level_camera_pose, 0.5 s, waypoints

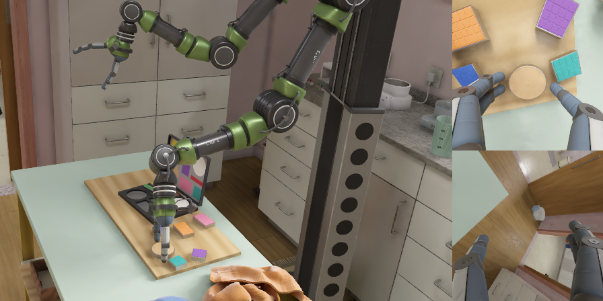R -413 531 1766, -76 64 -14, -65 -75 11, 126, tips 0 -75 146, 12 74 147, -12 74 147. L -97 837 1196, 0 100 0, 19 0 -98, 73, tips 0 46 146, 12 -45 147, -12 -45 147. Camera 871, 4 41 91, 100 -9 0
R397633691424564486435425511126t500500500i500500500m500500500 L476709549500600500519500402073t500500500i500500500m500500500

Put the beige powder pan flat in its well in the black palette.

L476709549500600500519500402056t500491500i500509500m500509500
